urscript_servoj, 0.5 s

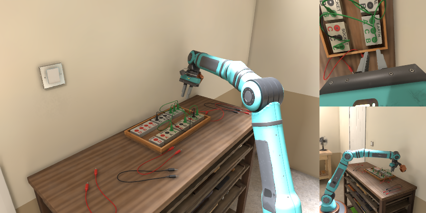R joints 14 21 72 18 91 53, 847 -130 110, 2 32 -95, 93 35 13, 22. Base. Camera -186 695 632, 77 -48 -41, -54 -84 -1
servoj([0.2517, 0.3644, 1.2562, 0.3178, 1.5818, 0.9288])
rq_move(205)
set_base([0.000, 0.000, 0.0000])

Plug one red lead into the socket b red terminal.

servoj([0.2288, 0.3221, 1.3890, 0.0362, 1.4556, 0.7188])
set_base([0.000, 0.000, 0.0002])
